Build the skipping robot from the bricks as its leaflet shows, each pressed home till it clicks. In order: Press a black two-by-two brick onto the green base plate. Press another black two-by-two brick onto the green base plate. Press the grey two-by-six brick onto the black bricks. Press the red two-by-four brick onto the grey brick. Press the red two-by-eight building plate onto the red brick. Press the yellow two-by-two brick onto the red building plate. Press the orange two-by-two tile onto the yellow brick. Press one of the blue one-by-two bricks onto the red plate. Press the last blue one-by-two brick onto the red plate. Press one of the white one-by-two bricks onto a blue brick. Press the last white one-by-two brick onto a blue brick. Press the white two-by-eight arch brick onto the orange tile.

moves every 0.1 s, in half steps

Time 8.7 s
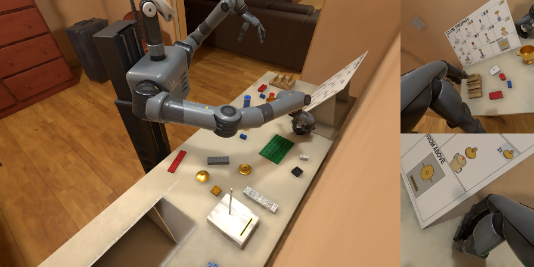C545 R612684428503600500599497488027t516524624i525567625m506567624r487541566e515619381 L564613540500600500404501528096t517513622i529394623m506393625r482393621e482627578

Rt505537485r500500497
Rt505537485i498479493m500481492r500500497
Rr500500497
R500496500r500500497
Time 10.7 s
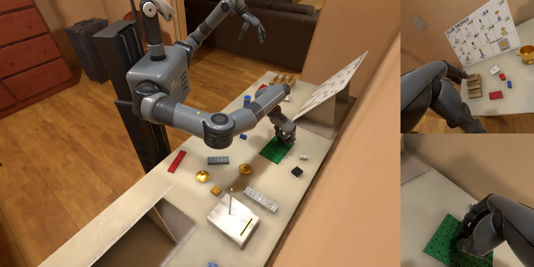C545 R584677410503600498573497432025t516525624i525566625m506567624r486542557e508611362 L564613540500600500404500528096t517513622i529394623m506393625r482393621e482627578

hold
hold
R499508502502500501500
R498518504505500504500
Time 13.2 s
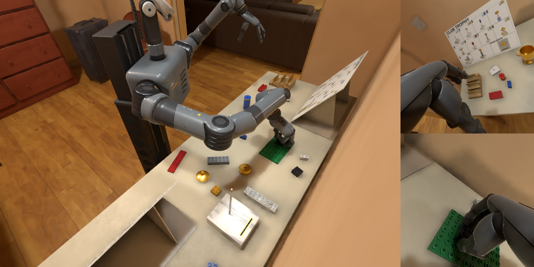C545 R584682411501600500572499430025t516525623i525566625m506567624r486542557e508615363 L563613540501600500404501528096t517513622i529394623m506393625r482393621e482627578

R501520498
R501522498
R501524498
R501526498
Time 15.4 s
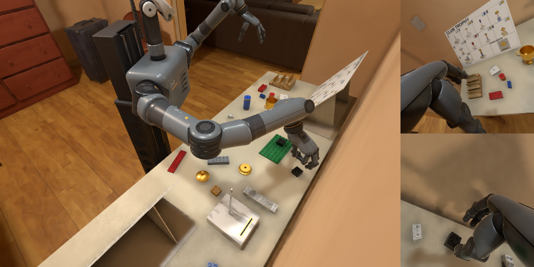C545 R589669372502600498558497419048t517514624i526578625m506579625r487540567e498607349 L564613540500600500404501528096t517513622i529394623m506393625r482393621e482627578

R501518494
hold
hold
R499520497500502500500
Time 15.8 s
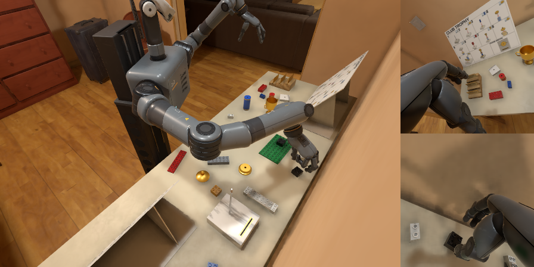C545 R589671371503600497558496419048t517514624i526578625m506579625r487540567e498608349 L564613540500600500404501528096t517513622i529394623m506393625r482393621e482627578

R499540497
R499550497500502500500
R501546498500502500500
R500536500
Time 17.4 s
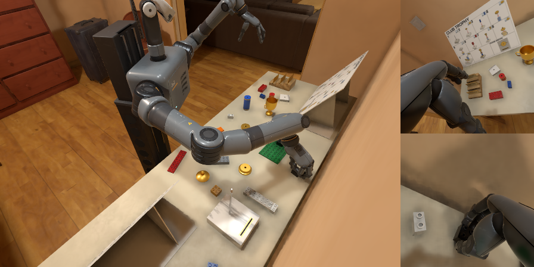C545 R589683371502600497557496418030t517522624i525568625m506569625r487540567e499615350 L564613540500600500404500528096t517513622i529394623m506393625r482393621e483627578

Rt501500500i500498500m500495500
Rt500502499i500497499m500499499
Rt501517496i499491497m500494497r500500499
Rt503531490i499485495m500489495r500500497
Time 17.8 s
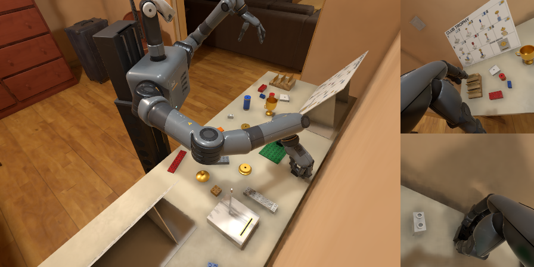C545 R589683371502600497557496418027t516523623i525566625m506567624r487540566e499615350 L564613540500600500404500528096t517513622i529394623m506393625r482393621e483627578

Rt505540485i498480493m500483493
Rt505538485r500500497
Ri498479492r500500497
R500498500r500500497
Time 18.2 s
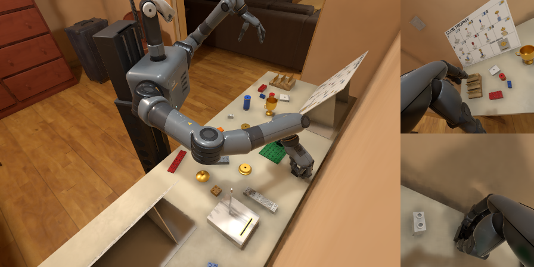C545 R589683371502600497557496418025t516525623i525566625m506567624r487540562e499615350 L564613540500600500404500528096t517513622i529394623m506393625r482393621e483627578

R500484500r500500497
R497466501
R489450515500496500500r500501497
R481442535500492500500
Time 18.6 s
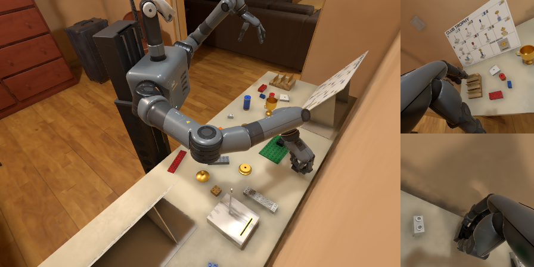C545 R588677372502600497558496418025t516525623i525566625m506567624r487541559e498612349 L564613540500600500404500528096t517513622i529394623m506393625r482393621e483627578

R467452562500490500500
R454468583499488502500t506537485r500501499
R447486593499486502500
R448502591500486500500
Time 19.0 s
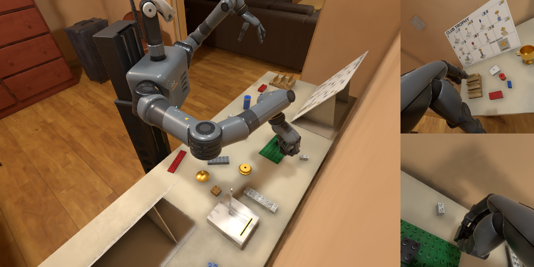C545 R578670391503600497566496425025t516525623i525566625m506567624r487542557e498608349 L564613540500600500404500528096t517513622i529394623m506393625r482393621e483627578

R461522570500488500500
R477536544501492503500
R489538521501496503500
R497530507
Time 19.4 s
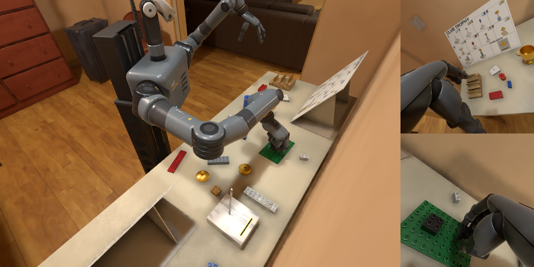C545 R573677399502600497570497428025t516525623i525566625m506567624r487542557e500610351 L564613540500600500404500528096t517513622i529394623m506393625r482393621e483627578

R500518500
hold
hold
hold
R497504501503500499500
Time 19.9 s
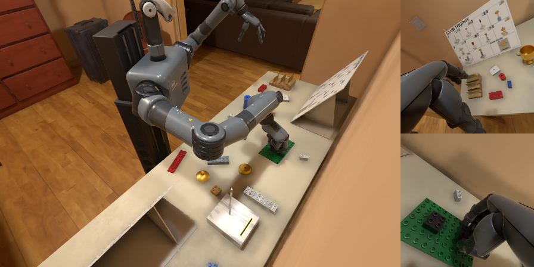C545 R573678399502600498570497428025t516525623i525566625m506567624r487542557e500611351 L564613540500600500404501528096t517513622i529394623m506393625r482393621e483627578

R497508503505500498500
R497508501
R500508500
R500510500
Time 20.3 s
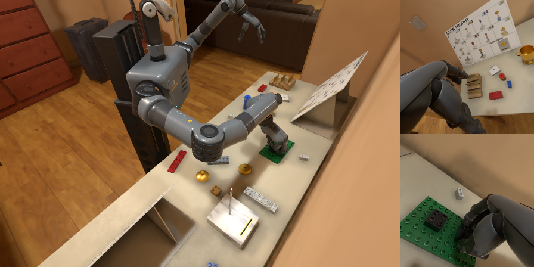C545 R573680400503600500570498428025t516525623i525566625m506567624r487542557e499612351 L564613540500600500404501528096t517513622i529394623m506393625r482393621e483627578

R500508500
R500504500
hold
hold
R497500501500502500500
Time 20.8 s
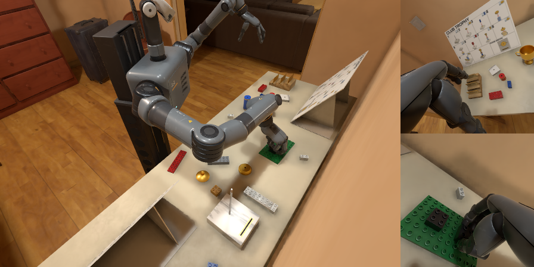C545 R573681400503600500570498428025t516525623i525566625m506567624r487542557e499613351 L564613540500600500404501528096t517513622i529394623m506393625r482393621e483627578

hold
R498500504500502500500
hold
R500500500
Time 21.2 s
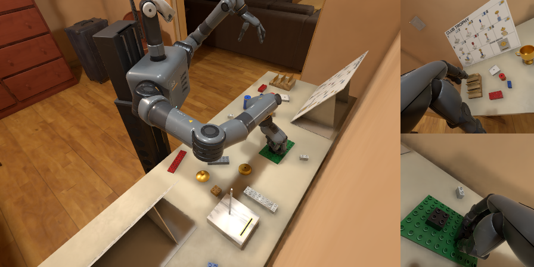C545 R573681400503600500569498427025t516525623i525566625m506567624r487542557e500613351 L564613540500600500404501528096t517513622i529394623m506393625r482393621e483627578

R500500496
Rt507537485r500501499
R500502500
R499506502
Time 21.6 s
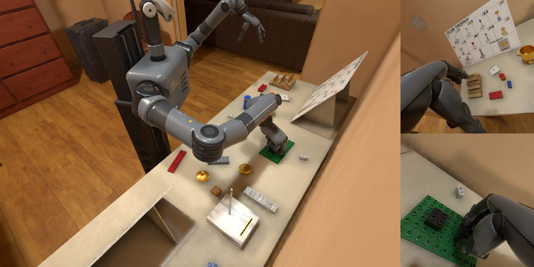C545 R573681400503600500569498427025t517524623i525566625m506566624r486543556e499613351 L564613540500600500404501528096t517513622i529394623m506393625r482393621e483627578

R499512502
R499516502
R499522502
R500526500
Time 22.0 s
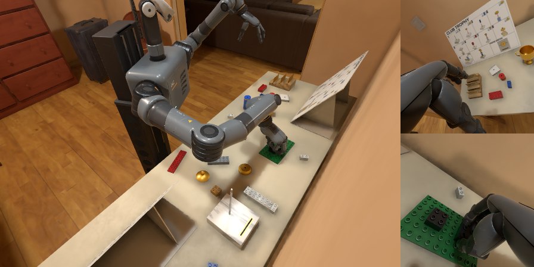C545 R573681400504600500568497427025t517525623i525566625m506566624r486543556e500613351 L563613540501600500404501528096t517513622i529394623m506393625r482393621e483627578

R500530500t504537485i498479493
hold
hold
R498530499
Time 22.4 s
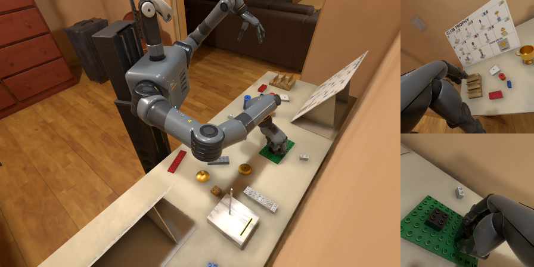C545 R573681400504600500568497427025t516525623i525566625m506566623r486543556e500613351 L563613541501600500404501528096t517513622i529394623m506393625r482393621e483628578

hold
R498528499
R498514499
R498502499
R500500500
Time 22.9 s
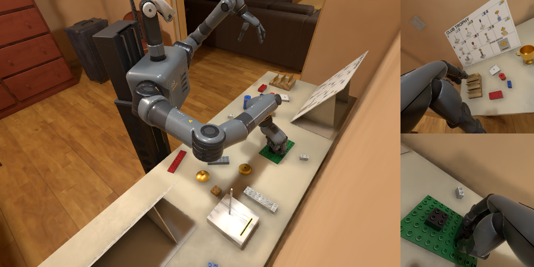C545 R573681400503600500569498427025t515525623i525566625m506567624r486543556e500613351 L564614540500600500404500528096t517513622i529394623m506393625r482393621e482628578

R499500502
hold
hold
R501500498
R502500496
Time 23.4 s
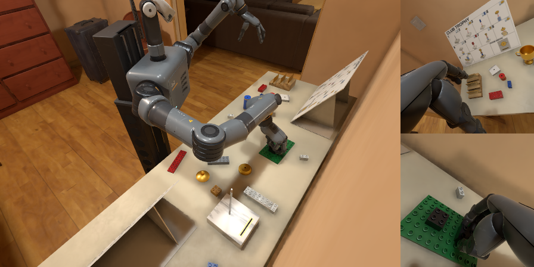C545 R573681400503600500569498427025t515525623i525566625m506567624r486543556e500613351 L564613540500600500404501528096t517513622i529394623m506393625r482393621e483627578

R503500499
hold
R500502500
R500502496
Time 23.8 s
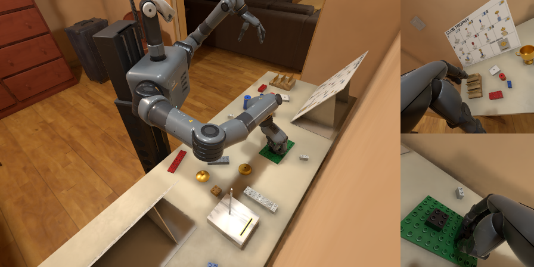C545 R573681400503600500569498427025t515525623i525566625m506567624r486543556e500613351 L564613540500600500404501528096t517513622i529394623m506393625r482393621e483627578

hold
R500502500
R499508502
R499512502
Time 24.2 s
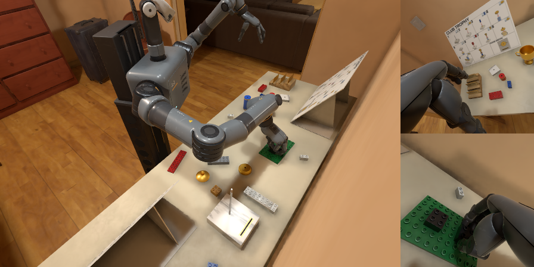C545 R573681400503600500569498427025t515525623i525566625m506567624r486543556e500613351 L564613540500600500404501528096t517513622i529394623m506393625r482393621e483627578

R500516500
R500520500
R500522500
R500524500
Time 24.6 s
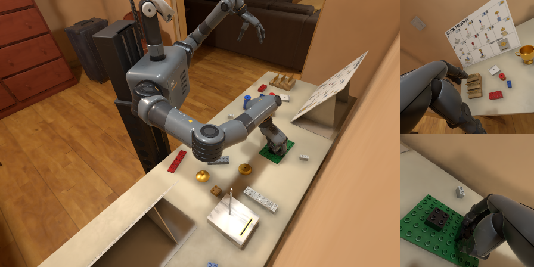C545 R573682400504600500568497427025t515525623i525566625m506567624r486543556e500614351 L563613540501600500404501528096t517513622i529394623m506393625r482393621e483627578

R500524500
hold
hold
R500512500t503520495i499489497m500491497
R499502497500500500500t501500500i500499500m500499500
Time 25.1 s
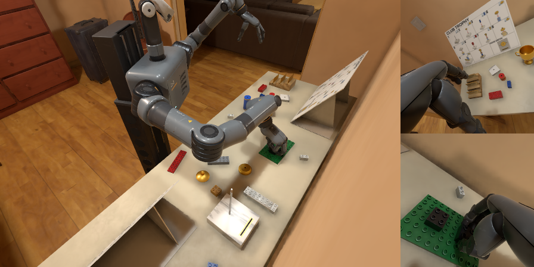C545 R573682400504600500568497427025t515524623i525566625m506567624r486543556e500614351 L563613540501600500404501528096t517513622i529394623m506393625r482393621e483628578

R500500500t500499500i500501500m500501500
R500498500t500499500i500502500m500502500
R497482501t500499500i500502500m500502500
R494462499500502500500t500499500i500502500m500502500
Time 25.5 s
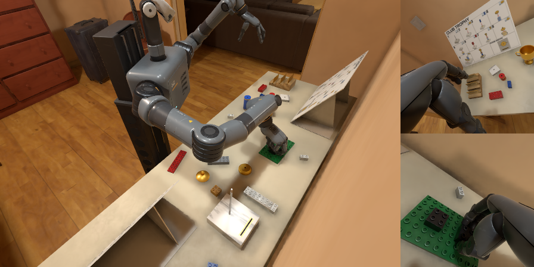C545 R573681400504600500568497427031t515521623i525568625m506569624r486543556e499613351 L564613540500600500404500528096t517513622i529394623m506393625r482393621e483627578

R471450496500512500500t501494500i501509500m500508500r500498504
R443448491500522500500t501493500i501510499m500509500r500497506
R418456489499530502500m500506500r500498507
R401470486499534502500t501498500r500499506
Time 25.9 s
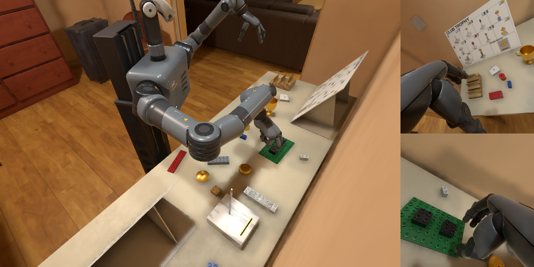C545 R564671398504600500560497420045t516516623i526577625m506577624r487541561e496608347 L564613540500600500404500528096t517513622i529394623m506393625r482393621e483627578

R395482486497536501500i500501500r500500504e479472482
R393488485497536503500e481452488
R391492484498536504500r500500501e483444495
R391494484498538504500r500500501e481444494
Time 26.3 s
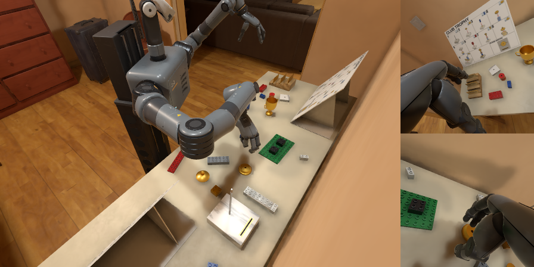C545 R542668395503600498537497407047t517515623i526579624m506578624r487540566e491599344 L564614540500600500404500528096t517513622i529394623m506393625r482393621e483628578

R391494484498538504500e481442498
R393500485498536504500e482446501
R404506485499532502500e482456501
R420512488499528502500e490468504
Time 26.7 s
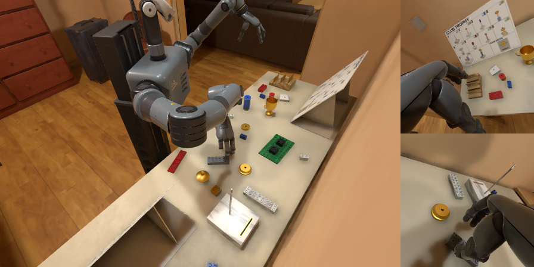C545 R516667392502600497508497400047t517515623i526579624m506578624r487540567e487588343 L564613540500600500404500528096t517513622i529394623m506393625r482393621e483627578

R449520491498518504500e501478509
R478526495500508504500e508494508
R492518499
hold
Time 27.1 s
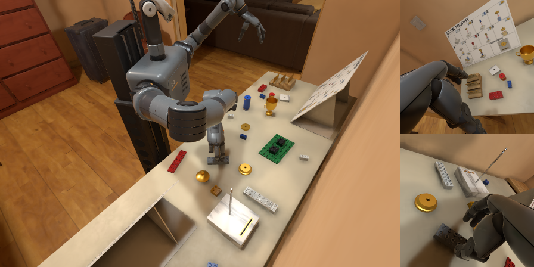C545 R509671391500600497499497400047t517515623i526579624m506578624r487540567e487586345 L564613540500600500404500528096t517513622i529394623m506393625r482393621e482627578

R500502500500500500500
hold
R500504500
R498518499
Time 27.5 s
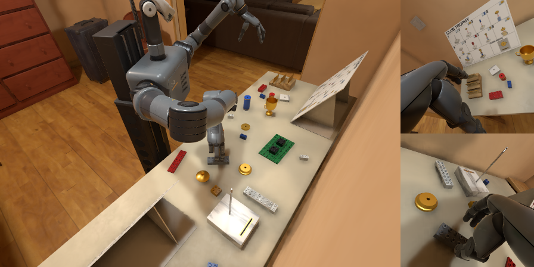C545 R509672391500600497499497400047t517515623i526579624m506578624r487540567e487586345 L564613540500600500404500528096t517513622i529394623m506393625r482393621e482627578

R497536497
R497546497
R498546499
R500536500
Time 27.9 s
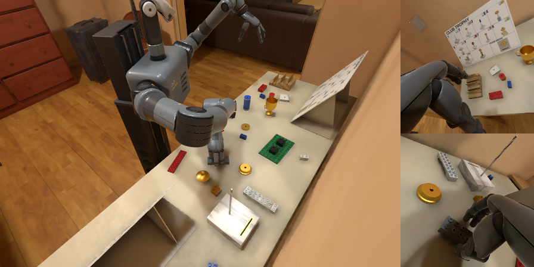C545 R508682390500600497499497400047t517515623i526579624m506578624r487540567e491591346 L564613540500600500404500528096t517513622i529394623m506393625r482393621e482627578

R500524500
R500512500
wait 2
Rt500503500i500498500m500498500
Rt500505500i500495500m500495500
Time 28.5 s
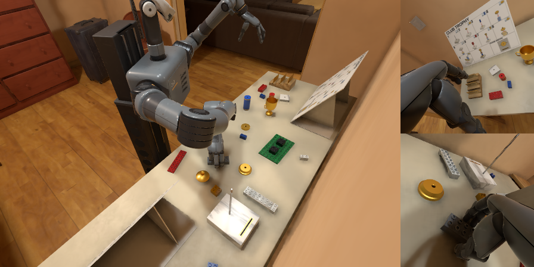C545 R508684390500600497499497400046t517515623i526578624m506578624r487540567e492593346 L564613540500600500404500528096t517513622i529394623m506393625r482393621e482627578

Rt500505500
Rt500504500i500496500m500495500
Rt500504500i500496500m500495500
Rt500504500i500496500m500495500
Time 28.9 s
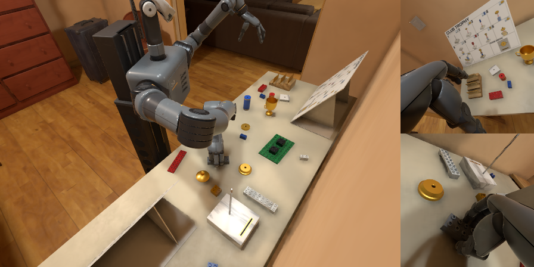C545 R508684390500600497499497400033t517522624i526572624m506570624r487540567e492593346 L564613540500600500404500528096t517513622i529394623m506393625r482393621e482627578

Rt500504500i500496500m500495500
Rt500504500i500496500m500495500
Rt500499500i500496500m500501500
Rt500501500i500501500m500499500
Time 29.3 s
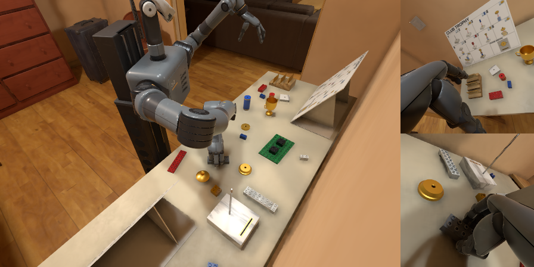C545 R508684390500600497499497400030t517522624i525568625m506568625r487540567e492593346 L564613540500600500404501528096t517513622i529394623m506393625r482393621e482627578

Rt501516496i500494498m500493497r500500499
Rt503531490i499487496m500486494r500500497
Rt504538485i499482494m500482492
Rm500482492r500500497
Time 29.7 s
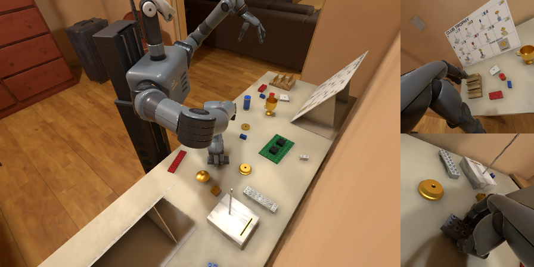C545 R508684390500600497499497400025t516526623i525568624m506567624r487540564e492593346 L564613540500600500404500528096t517513622i529394623m506393625r482393621e482627578

Rt505536485i498481494m500481492r500500497
Rr500500497
Rr500500497
R500498500
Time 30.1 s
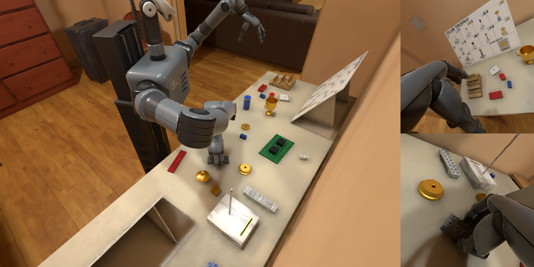C545 R508684390500600497499497400025t516526623i525568624m506567624r487540561e492593346 L564613540500600500404500528096t517513622i529394623m506393625r482393621e482627578

R500484500r500501497
R504468500
R522452505500492500500
R544446510500484500500r500501499
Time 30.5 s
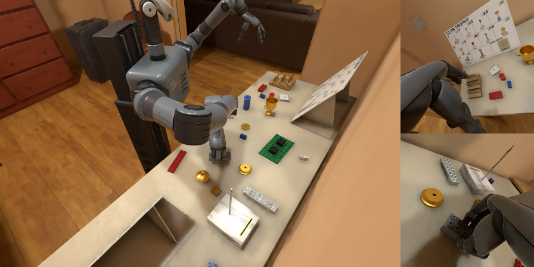C545 R511678391500600497502497400025t516526623i525568624m506567624r487541558e490589346 L564613540500600500404501528096t517513622i529394623m506393625r482393621e482627578

R572454515500474500500
R594464520500468500500
R605474523500466500500
R608482522500464500500
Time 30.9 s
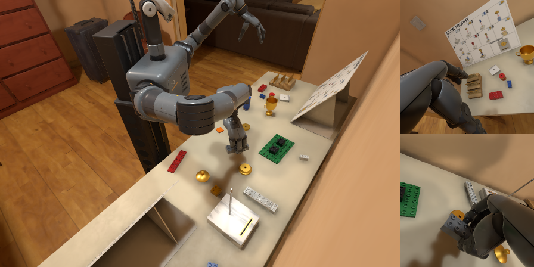C545 R530669395500600497524497403025t516526623i525568624m506567624r487542557e492585349 L564613540500600500404501528096t517513622i529394623m506393625r482393621e482627578

R607486524501464498500e523490527
R607488524499464497500
R608490522501464498500
R610492523501464498500
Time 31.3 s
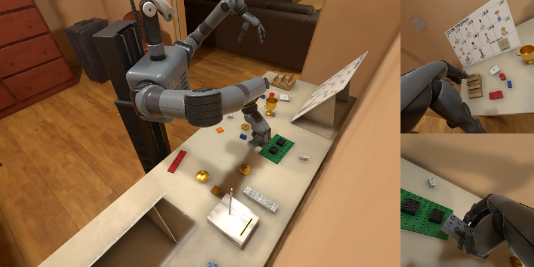C545 R556667400501600497552497414025t516526623i525568624m506567624r487542557e498584355 L564613540501600500404501528096t517513622i529394623m506393625r482393621e482627578

R608498522501466498500
R602506522501466498500
R580520517501470498500
R555530513501478498500
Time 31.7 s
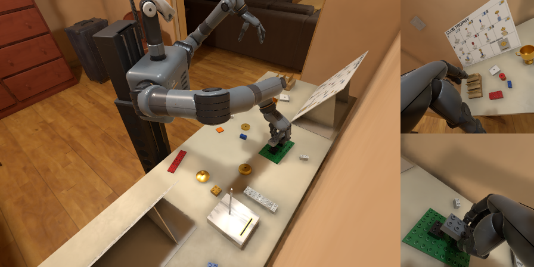C545 R575668404501600497569497427025t516526623i525568624m506567624r487542557e504587361 L564613540500600500404501528096t517513622i529394623m506393625r482393621e482627578

R528534505501488498500
R508532501
R500520500
hold
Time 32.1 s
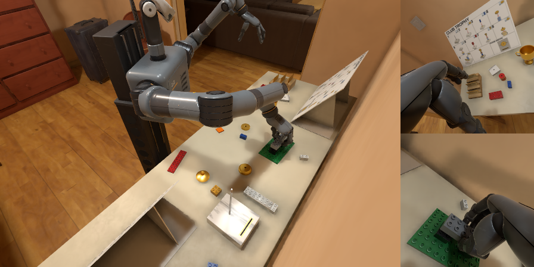C545 R578674405502600498572497431025t516526623i525568624m506567624r487542557e506591362 L564613540500600500404500528096t517513622i529394623m506393625r482393621e482627578

hold
hold
R497506501501498498500
R496512500
R496512500501498498500t507536485r500501499
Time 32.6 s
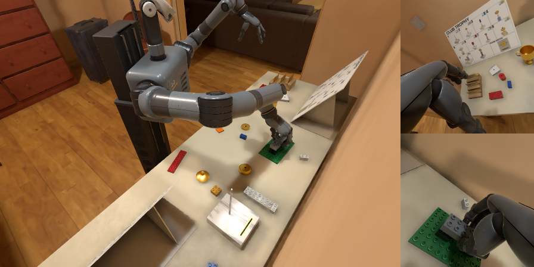C545 R578675405503600498573496432025t516526623i525568624m506567624r487542557e506591362 L564613540500600500404500528096t517513622i529394623m506393625r482393621e482627578

R498510499
R500510500
R500508500
R500506500
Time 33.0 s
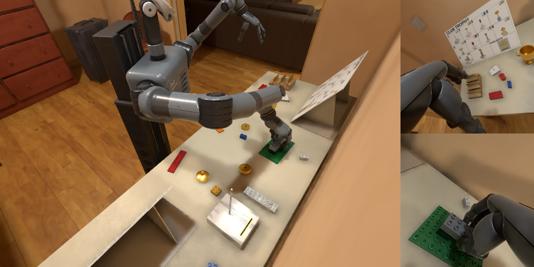C545 R578677405504600498573496432025t518526623i525568624m506567624r486543556e506592362 L564613540501600500404501528096t517513622i529394623m506393625r482393621e482627578

hold
hold
R500504500499494502500
R501502498499490502500
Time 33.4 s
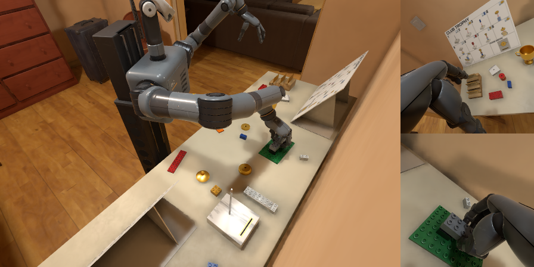C545 R578677405503600498575496434025t518526623i525568624m506566624r486543556e505592362 L564613540501600500404501528096t517513622i529394623m506393625r482393621e482627578

R501504498500492500500
Rt503536485
R500510500
R502514501
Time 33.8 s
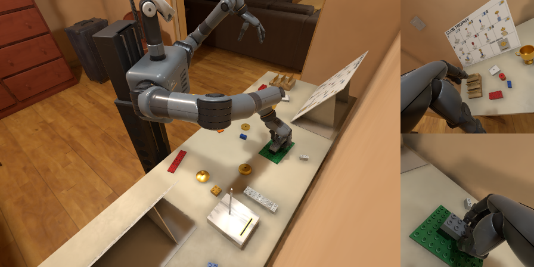C545 R578677405504600498577496436025t518526623i525568624m506566624r486543556e505592361 L563613540501600500404501528096t517513622i529394623m506393625r482393621e482627578

R500516500
R500522500
R500526500
R500530500
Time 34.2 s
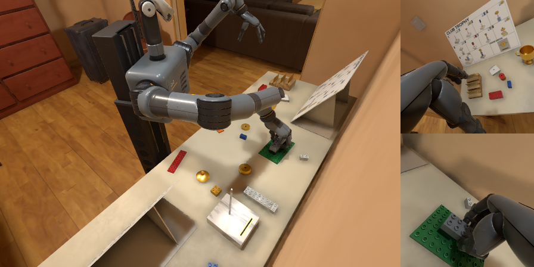C545 R578678405505600498577495436025t517526623i525568624m506566624r486543556e505593361 L563613540501600500404501528096t517513622i529394623m506393625r482393621e482627578

R500530500
R500534500
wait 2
R500532500
hold
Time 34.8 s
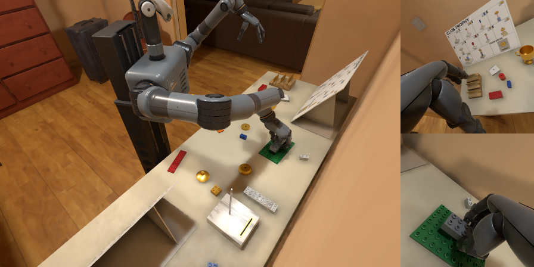C545 R578679405505600498576495436025t517525623i525567624m506566623r486543556e506593361 L563613540501600500404501528096t517513622i529394623m506393625r482393621e482627578

hold
Lr500502500
Lr502520501
Lr504551488
Lr505561459
Lr503541450
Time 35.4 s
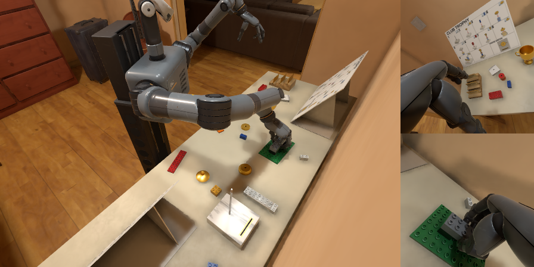C545 R578679405505600498577495436025t517525623i525567624m506566623r486543556e506593361 L563613541501600500404501528096t517513622i529394623m506393625r487447606e482627578

hold
hold
Lr500500494
R500528500t503529490i499486496m500487495 L508506497t500497501i500502501m500503500r500499496
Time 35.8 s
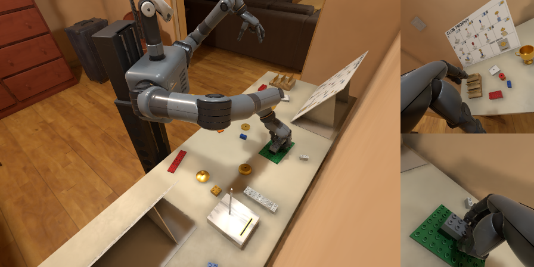C545 R578679405505600498577495436025t517525623i525567624m506566623r486543556e506593361 L563613541501600500404501528096t517513622i529394623m506393625r487461571e482627578

R500516500501500503500t501510498i500495499m500495499 L515518495t500492502i499508501m500508500
R500502500500500500500t500499500i500501500m500500501 L523536492t500488502i499511501m500512500
R500500500t500499500i500501500m500501500 L530556485500508500500t500489501i499512500m500512500
R500498500t500499500i500502500m500501500 L534572482500514500500t500489500i499511500m500512500
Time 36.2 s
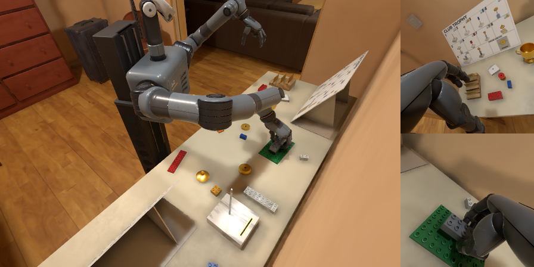C545 R578678405505600498577495436029t517523623i526569624m506568624r486543556e505593361 L567620539500600500405500530079t517501624i528406625m506405625r487460567e481629578

R499484502t500499500i500502500m500502499 L536584481499518497500t500491499i499512500m500512500
R498466499t500494500i501506500m500506500r500499502 L541592480499522497500t500490500i499512500m500512500
R486448492t500492500i501508500m500509500r500499505 L544594479499524497500t500490500i500505500m500505500
R471436486t500495500i501505500m500507501r500499505 L544594478499524497500t500496500i500504500m500505500e503510497
